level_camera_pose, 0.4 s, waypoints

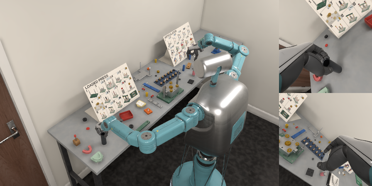R 405 1091 1715, 0 100 1, -75 -1 66, 25, tips 15 19 124, 15 74 126, 7 43 74. L -242 1298 1119, 0 100 0, 76 0 -65, 26, tips 14 -26 125, 24 -67 126, 6 -68 125. Base. Camera 1388, 0 64 76, 100 0 0
R601773679500600501425499566025t500500500i500500500m500500500 L440825530500600500576500435026t500500500i500500500m500500500 B500500500

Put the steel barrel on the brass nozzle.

R601773679500600501425499566024 L444808535500600500576500435011t503481494i498512497m500508497
